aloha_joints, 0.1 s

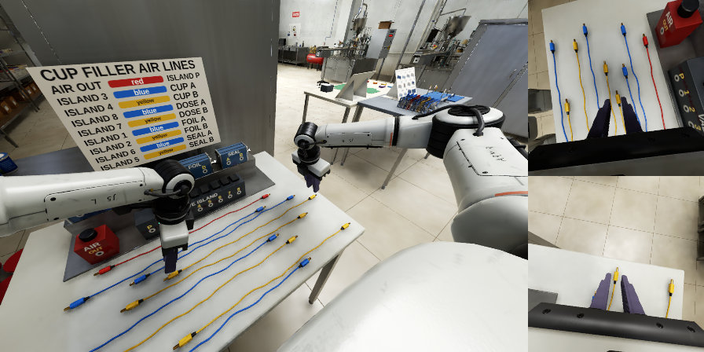R joints 98 66 -114 94 -106 82 -61, 463 -494 913, 2 -34 -94, -100 -3 -1, 24. L joints 101 -2 -117 77 -78 85 -20, 458 38 920, 1 33 -94, 100 -7 -2, 24. Torso joints 403. Base. Head -34 39. Camera 141 -47 1384, 65 -43 -63, -55 -83 0
[1.764, -0.034, -2.044, 1.348, -1.357, 1.480, -0.345, 0.19, 1.712, 1.153, -1.984, 1.638, -1.852, 1.438, -1.067, 0.18, 0.403, 0.000, 0.000, 0.000, -0.587, 0.681]

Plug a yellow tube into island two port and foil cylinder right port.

[1.736, -0.043, -2.066, 1.315, -1.365, 1.469, -0.291, 0.19, 1.694, 1.150, -1.987, 1.632, -1.860, 1.418, -1.061, 0.18, 0.403, 0.000, 0.000, 0.000, -0.587, 0.681]
